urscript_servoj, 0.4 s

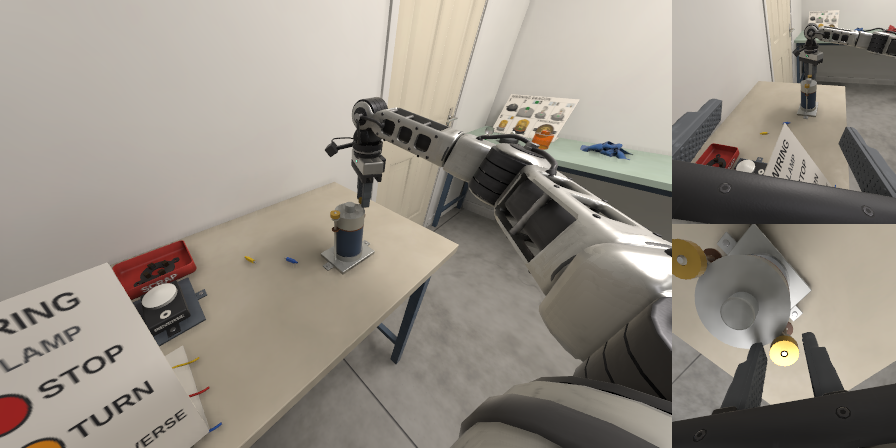R joints 87 47 -75 65 -98 101 -54, 545 -364 177, 0 0 -100, 95 -32 0, 34. L joints 25 58 39 112 -54 90 -35, 332 315 444, 45 -87 -18, -87 -40 -29, 110. Torso joints 448. Base. Head -29 36. Camera 117 -42 477, 71 -39 -59, -49 -87 0
servoj([1.5155, 0.8181, -1.3056, 1.1267, -1.7046, 1.7585, -0.9499]) # right
rq_move(175) # right
servoj([0.4428, 1.0150, 0.6758, 1.9561, -0.9361, 1.5670, -0.6107]) # left
rq_move(0) # left
set_torso([0.448])
set_base([0.000, 0.000, 0.0000])
set_head([-0.5067, 0.6270])

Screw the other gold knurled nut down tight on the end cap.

servoj([1.5274, 0.8219, -1.3253, 1.1275, -1.6906, 1.7499, -1.9097]) # right
set_base([0.000, 0.000, -0.0002])
